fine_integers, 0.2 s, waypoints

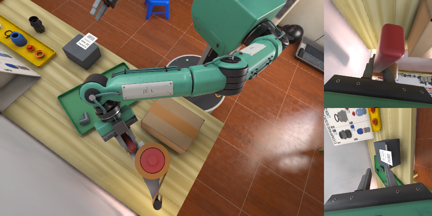R 589 -319 157, 83 31 -45, -43 -16 -89, 34. L 782 257 190, -1 71 -70, -100 -1 0, 22. Base. Camera 812 354 767, -31 -23 -92, -80 59 12
58903,-31880,15651,-17477,12132,-7392,3425,78188,25709,18969,-17641,17495,7362,2179,0,0,0

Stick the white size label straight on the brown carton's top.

58579,-31992,12846,-17493,12134,-7463,3425,78175,25584,7538,-17572,17441,7458,15,61,33,-8
